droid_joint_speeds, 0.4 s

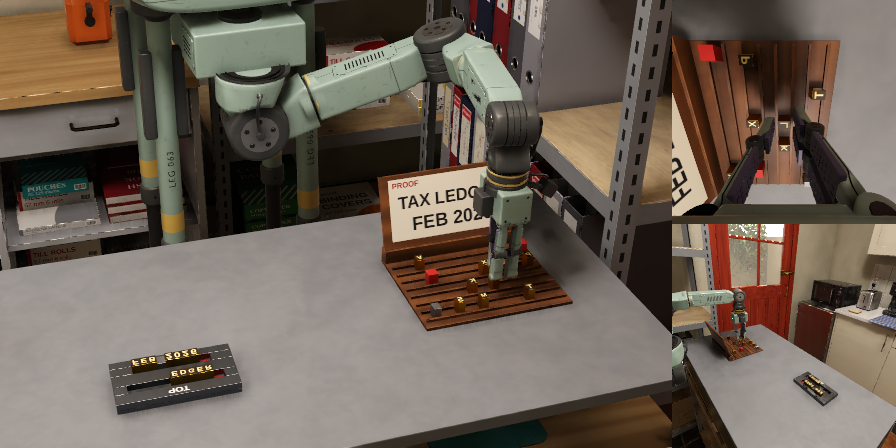R joints -84 109 85 97 71 92 -102, 652 279 54, 0 0 -100, 100 -5 0, 23. Torso joints 598. Base. Camera 1943 -467 998, -81 29 -51, 34 94 0

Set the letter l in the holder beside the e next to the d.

[0.00, -0.02, 0.03, 0.02, 0.03, -0.03, -0.01, 0.80, 0.000, 0.000, 0.000, 0.000]
